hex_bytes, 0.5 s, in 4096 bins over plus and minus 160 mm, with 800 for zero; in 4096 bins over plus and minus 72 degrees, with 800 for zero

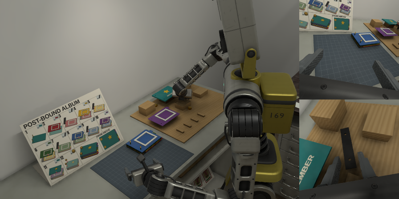R 137 949 1585, 19 70 68, 97 0 -26, 38. L -105 847 900, -33 37 87, 94 0 35, 110. Base. Camera 973, -4 51 86, 100 8 0

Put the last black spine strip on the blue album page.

7F87FD81C800800800E90800800800800800800000800800800
